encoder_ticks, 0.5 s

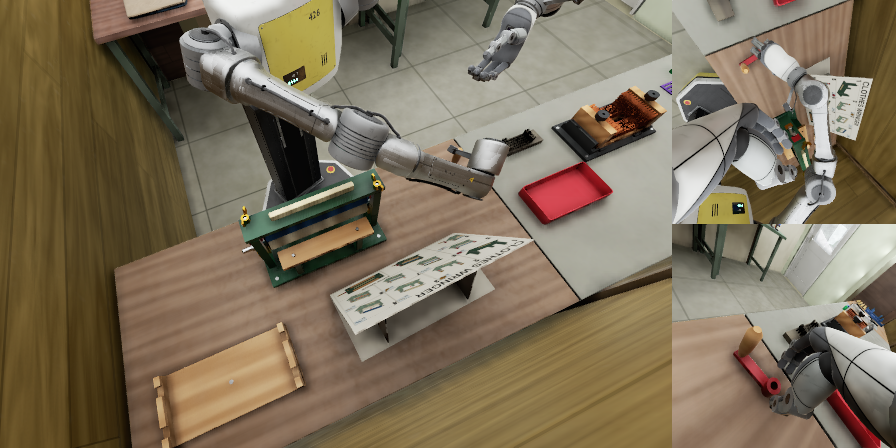R joints 91 2 -114 45 -18 40 105, 602 253 871, 0 0 -100, -16 99 0, 43, tips 14 21 134, 25 80 135, 7 80 135, -11 43 71. L joints 73 98 -80 111 -20 56 -91, 507 227 1211, 0 -100 8, -9 8 99, 26, tips 15 -30 134, 25 -71 135, 6 -72 136, -11 -72 131. Torso joints 727. Base. Camera 775 -413 1687, -36 26 -90, 65 75 -5
3078,2074,749,2554,1839,2508,3240,43,14,21,134,25,80,135,7,80,135,-11,43,71,2881,3158,1137,3315,1818,2684,1015,26,15,-30,134,25,-71,135,6,-72,136,-11,-72,131,727,0,0,2048

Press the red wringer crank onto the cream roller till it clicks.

3038,2048,741,2506,1841,2510,3212,43,13,20,134,26,80,135,7,80,135,-10,43,72,2881,3158,1138,3316,1818,2684,1015,26,15,-30,134,25,-72,135,7,-73,136,-11,-72,131,727,0,0,2048
